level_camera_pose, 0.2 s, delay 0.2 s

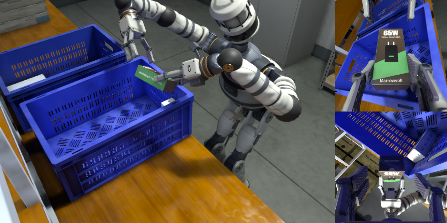R -107 550 903, 28 55 -79, 57 56 60, 86. L -27 575 805, -81 49 32, 58 56 59, 57. Camera 1763, -2 66 75, 100 3 0
R473637476528555421557556560086 L493644451419549532558556559057

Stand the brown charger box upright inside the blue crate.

R476645466527554421558556559086 L493644451419549532557557559051
